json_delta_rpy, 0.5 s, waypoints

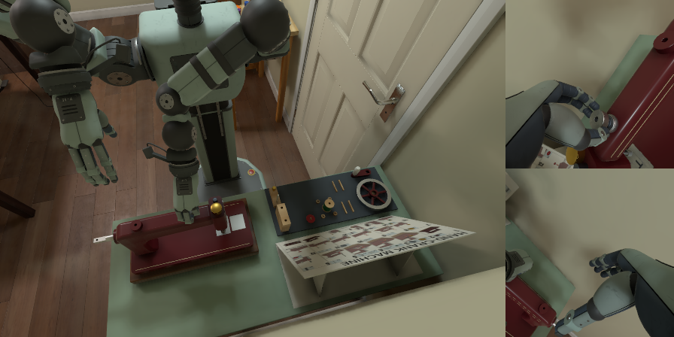R 437 -187 478, 0 0 -100, 100 0 0, 81, tips 13 -10 103, 18 89 104, 3 90 105, -11 90 102. L 466 -102 250, 0 0 -100, -99 17 0, 24, tips 13 -21 104, 20 -58 105, 5 -57 105, -8 -33 55. Base. Camera 750 -7 849, -52 13 -85, 24 97 0

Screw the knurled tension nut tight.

{"right": {"position": {"x": 0.1, "y": 0.3, "z": 0.0}, "rotation": {"roll": -0.1, "pitch": 0.0, "yaw": 0.0}}, "left": {"position": {"x": -0.2, "y": -0.6, "z": -0.3}, "rotation": {"roll": 0.1, "pitch": 0.1, "yaw": -20.5}, "grip": 0.26, "thumb": {"thumb_x": 0.0, "thumb_y": 2.0, "thumb_z": 0.0}, "index": {"index_x": 0.0, "index_y": 6.1, "index_z": 0.1}, "middle": {"middle_x": 0.0, "middle_y": 2.6, "middle_z": -0.7}, "ring": {"ring_x": 0.0, "ring_y": 0.0, "ring_z": 0.1}}, "base": {"forward": -0.1, "left": -0.1, "turn_left": 0.0}}
